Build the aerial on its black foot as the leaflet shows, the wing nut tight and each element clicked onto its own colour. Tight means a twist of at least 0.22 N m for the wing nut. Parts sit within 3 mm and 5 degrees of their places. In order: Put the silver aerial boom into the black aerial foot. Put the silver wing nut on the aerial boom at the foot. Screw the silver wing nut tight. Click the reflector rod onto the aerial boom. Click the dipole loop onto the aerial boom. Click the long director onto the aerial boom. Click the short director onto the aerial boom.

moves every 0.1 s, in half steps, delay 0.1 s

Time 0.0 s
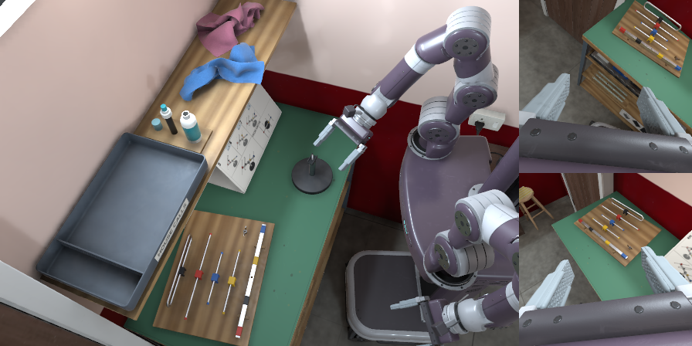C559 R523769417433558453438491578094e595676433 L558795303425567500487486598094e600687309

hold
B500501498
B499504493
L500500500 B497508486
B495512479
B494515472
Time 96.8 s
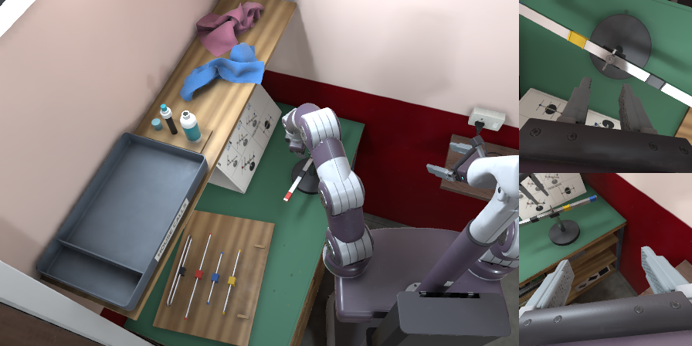C559 R609791425452558566577491564094e627699352 L507827463513597520478522405041e515720406

L480492500503460480500
L489496500502472487500
L494498500500486494500
hold
hold
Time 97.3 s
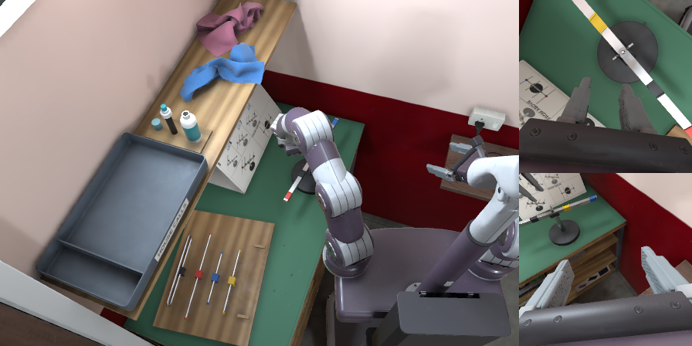C559 R609791425452558566577491564094e627699352 L503826463519595525507524403041e510720404

hold
B497501502
B487504507
B472509515
B459513523
B449516528
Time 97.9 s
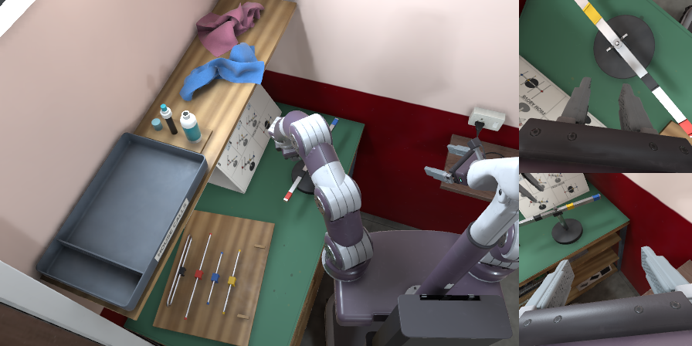C559 R606792422450558565575492565094e624699348 L499826457518595525509524403041e507720397

B446517530
B449516529
B458513524
B470509517
L506500506500500500500 B485505508
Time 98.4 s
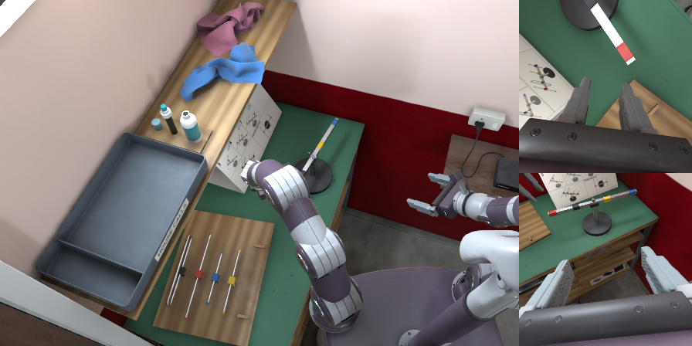C559 R587791396445558560568490572094e614699327 L478826421516595528519525405041e492720365

B490504506
B482509511
B467516519
B456521525
B449524528
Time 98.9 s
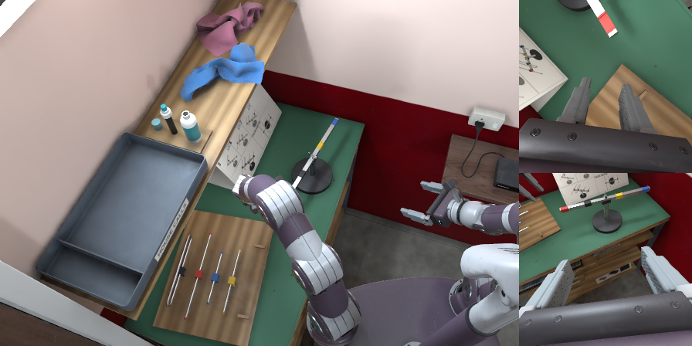C559 R581792390442558557565492576094e610699318 L470827409514595527523524406041e486720350

B449524528
B454521526
B466516520
B480510512
hold
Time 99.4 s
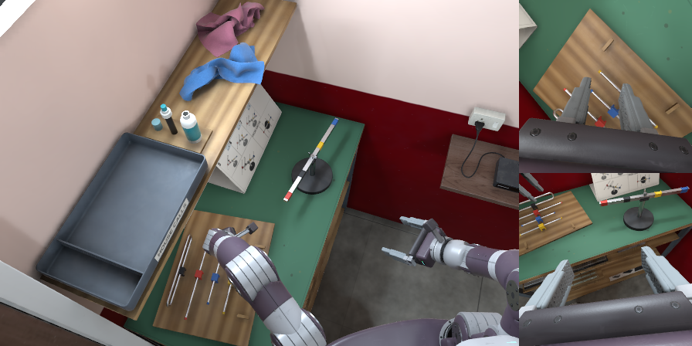C559 R563791362437558552558490581094e599699298 L451826371512595530532525409041e473720318

hold
hold
hold
hold
hold
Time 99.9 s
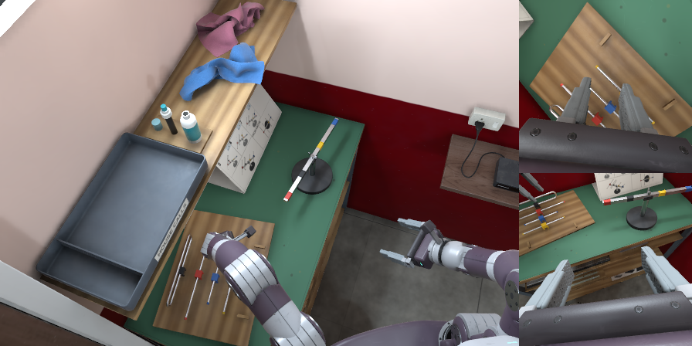C559 R563792362436558551557491582094e599699296 L450826370511595529532524409041e472720315

hold
hold
L495500483503486494500
L488504464504470487500
L477508453506458480500
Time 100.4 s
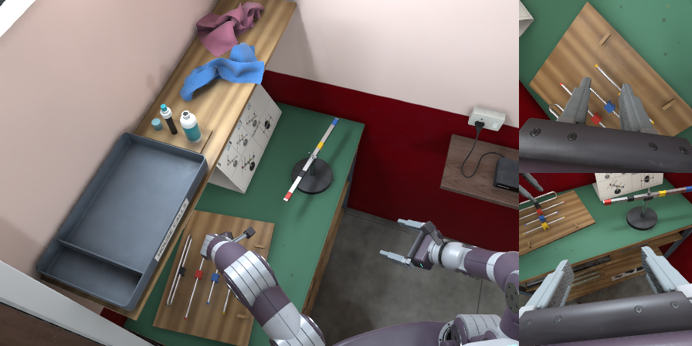C559 R562791362436558551557491581094e599699296 L450826370512595530533525409041e472720314

L467512454507450476500
L444522468509440472500
L421530485510434468500
L405538503509438469500
L399540514509448472500
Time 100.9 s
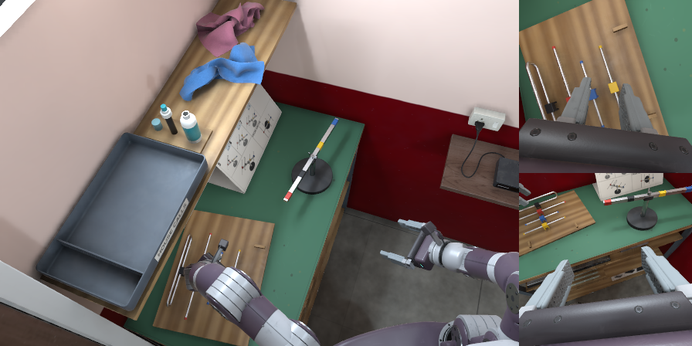C559 R563791361436558551557491582094e599699296 L438831360515589544578516440041e461724308

L405546520507458479500
L415550518507464485500
L436550514506474489500
L455546511504482493500
L476542507503490497500
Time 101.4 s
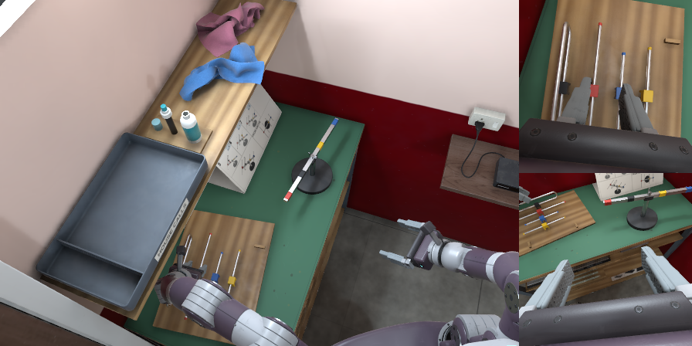C559 R562791361436558551557491582094e599699296 L415844364514583554596501472041e445743309

L489536503
L497522500501498501500
hold
hold
L503496500
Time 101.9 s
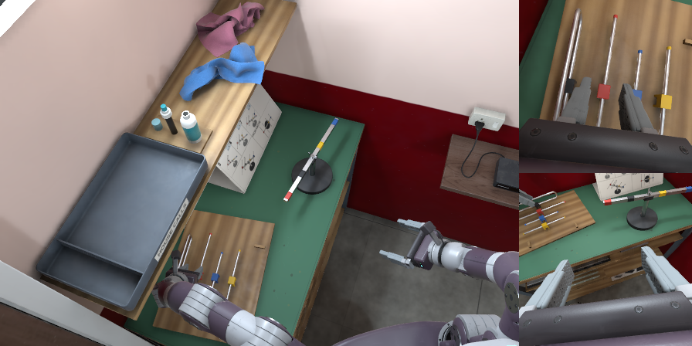C559 R562791362436558551557491581094e599699296 L411852365513582556597500477041e442751309

hold
hold
L503496500
hold
hold
L503498500
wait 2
L504518504
L507538510
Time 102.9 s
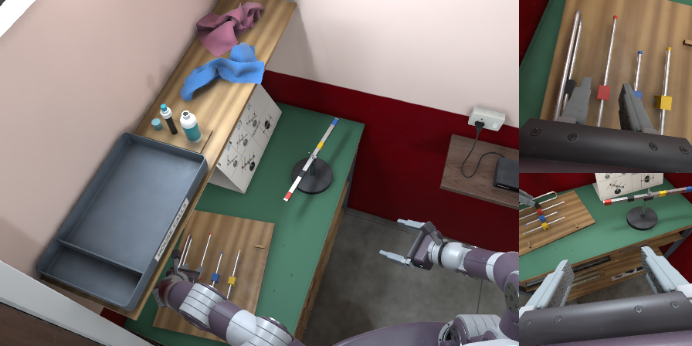C559 R562791361437558551557491581094e599699296 L411852366513582556597500477041e442751309

L507546510
L504540507
L504532501
L504526499
L501512499
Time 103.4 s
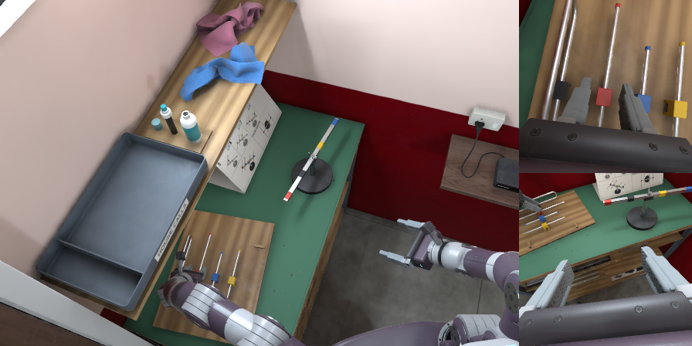C559 R562791362437558551557491581094e599699296 L412862368513582556597500477041e441760312

L501502499
hold
hold
L501496499500498500460
hold
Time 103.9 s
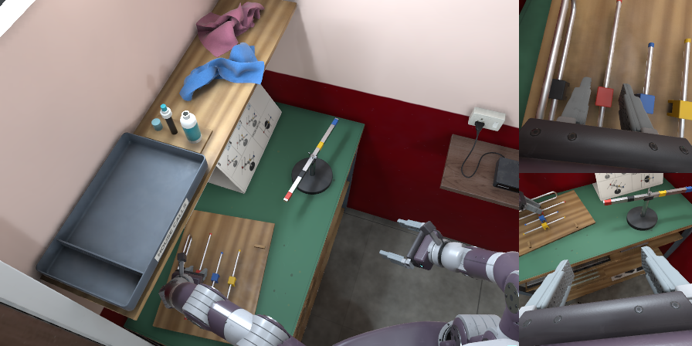C559 R562791361437558551557491581094e599699296 L412864368513582556597500477041e441762312

hold
hold
L503494500
L506474506
L508450514501498501500
L518428530501490501500
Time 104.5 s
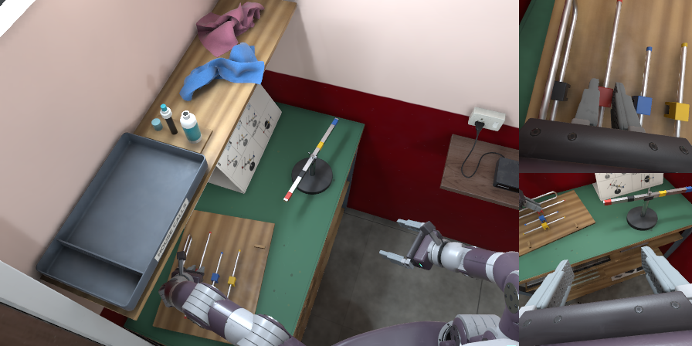C559 R562791362437558551557491581094e599699296 L412861369512582556598500479021e441760312

L529420547503482503500
L543418567504474504500
L554422584506466503500
L565432590507462502500
L571442590508460500500
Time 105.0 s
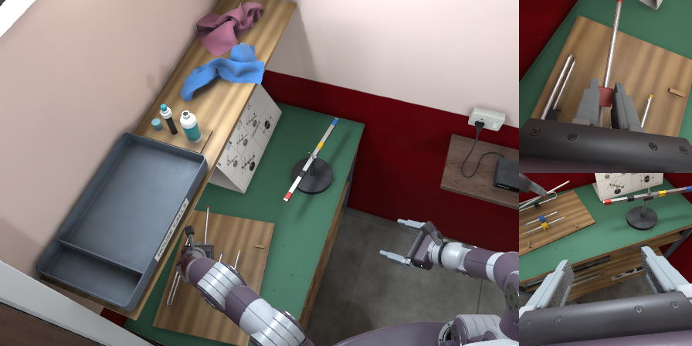C559 R562791362437558551557491581094e599699296 L422841385497580560600503501021e454743318

L578448586508458500500
L586456581507458499500
L595462575507458496500
L602466568504458493500
L608470560502460493500
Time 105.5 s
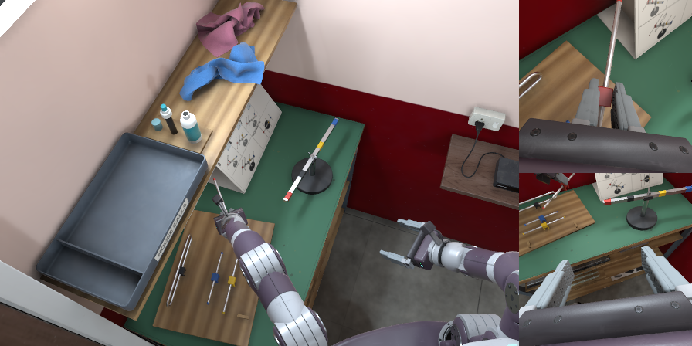C559 R562791362437558551557491581094e599699296 L443830407475577559592501539021e477737327

L611476551502462493500
L615480544499462493500
L618484536496462493500
L620488526494464494500
L617494518494466497500
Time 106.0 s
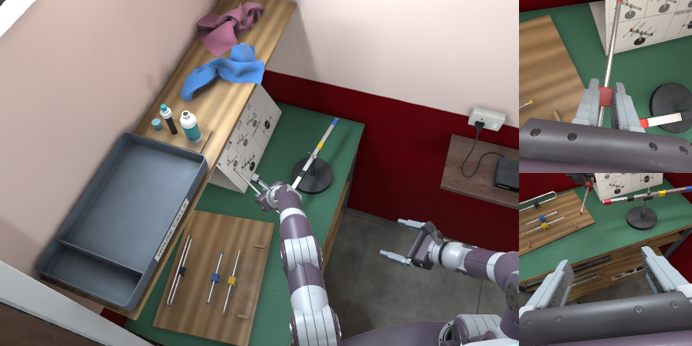C559 R562791362437558551557491581094e599699296 L470825418461579548575497566021e499741333

L602498510494470497500
L583502503494474497500
L561508500496480499500
L542514498497486500500
L523510498
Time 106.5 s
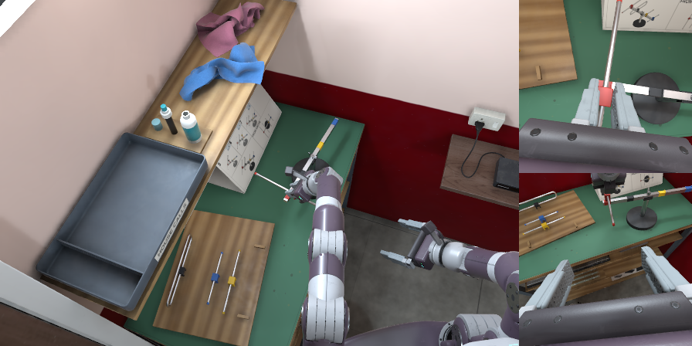C559 R563791362436558551557491581094e599699296 L495825421452582532555499583021e515749340

hold
L499498499500500500500
hold
hold
hold
hold
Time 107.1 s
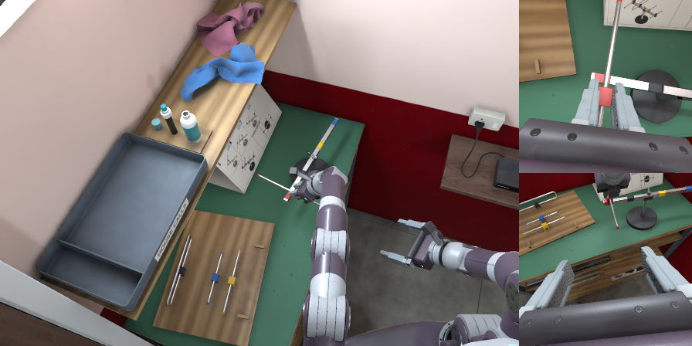C559 R563791362436558551557491581094e599699296 L498827421451582530553500585021e517751341

L497498497
L496498496
hold
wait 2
L486500505
L473502512
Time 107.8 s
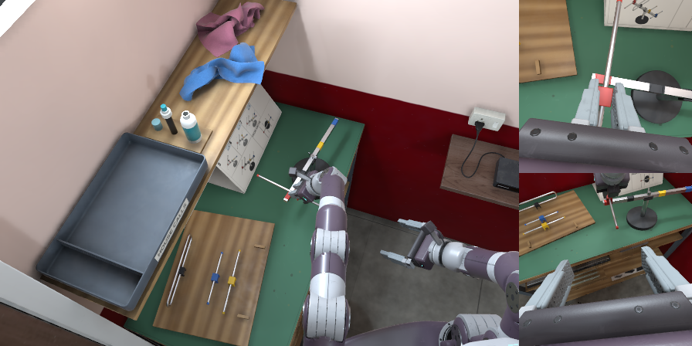C559 R563791362436558551557491581094e599699296 L497827421451582530553500585021e516751341

L467506512499500501500
L473506509
L481508507
L489510503
L496506501
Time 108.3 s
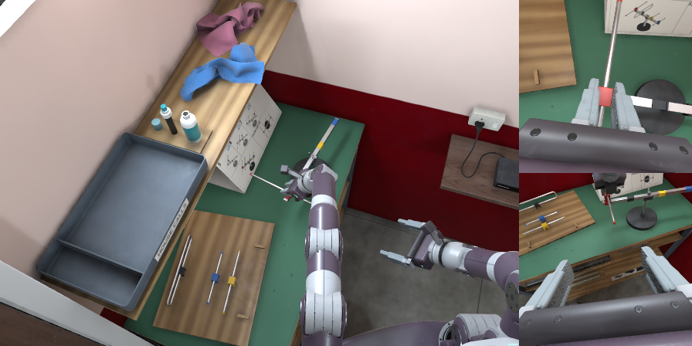C559 R563791362436558551557491581094e599699296 L491829424451582529553501585021e513754343

L499502499
hold
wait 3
L503500497
L503504497
L500508497
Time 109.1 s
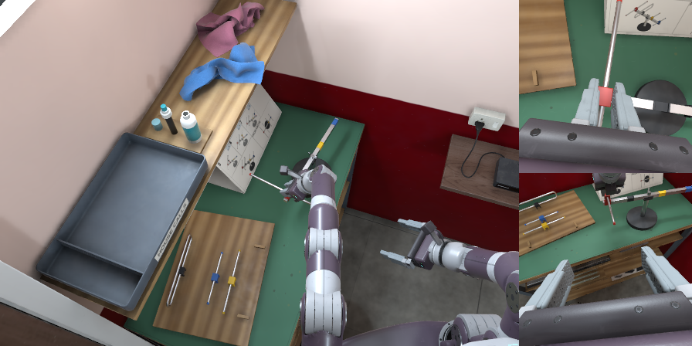C559 R563791362436558551557491581094e599699296 L490830424451582530553501585021e513755344

L499510499
L500510497
L500508497
L500510497
L500510497
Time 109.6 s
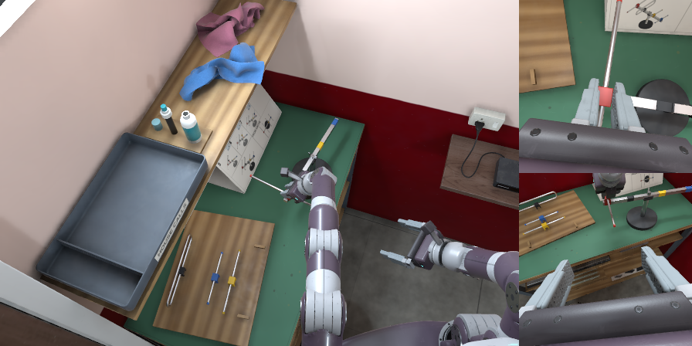C559 R563791362436558551557491581094e599699296 L490833424451582530553501585021e513757344

L500512497
L500518497
L500520497
L500522497
hold
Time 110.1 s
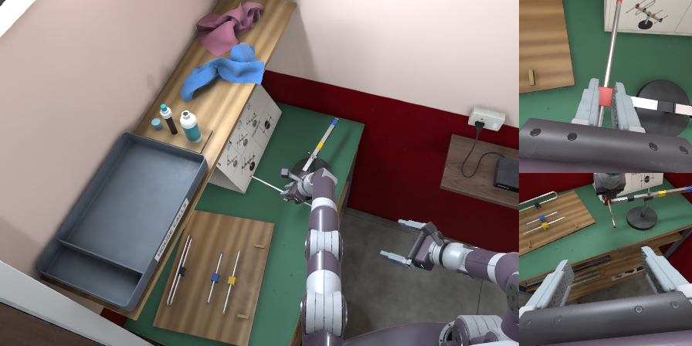C559 R563791361436558551557491581094e599699296 L490834424450581530553501585021e513758345

hold
L500506497
L500496497
L500492497
hold
hold
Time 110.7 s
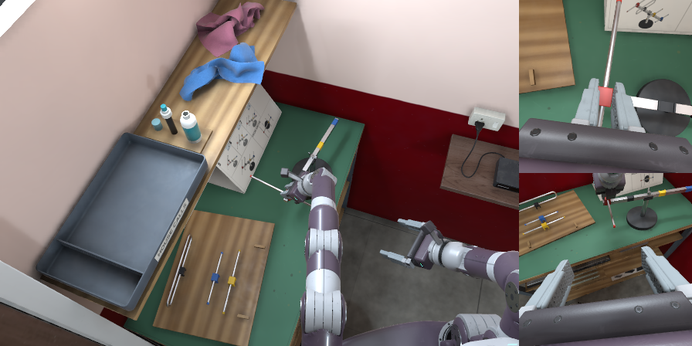C559 R563792362436558551557491582094e599699296 L490834424451582530553501585021e513757344

L501496496
hold
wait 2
L500496497500500500519
hold
hold
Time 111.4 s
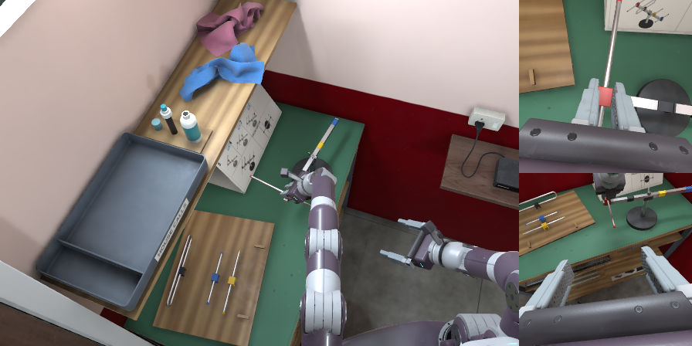C559 R563791362436558551557491581094e599699296 L490834424451582530553501585021e513757344

hold
L497500497
L483488497503502503500
L463474499508508506500
L434466495514514512500
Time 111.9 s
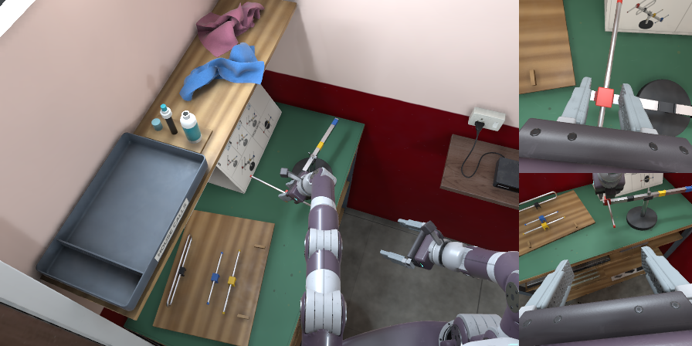C559 R563791362436558551557491582094e599699296 L490834424450582530553501585040e513757344

L407468487515520516500
L389472480517528520500
L380478474515532521500
L376486464512536521500
L378492460508538520500
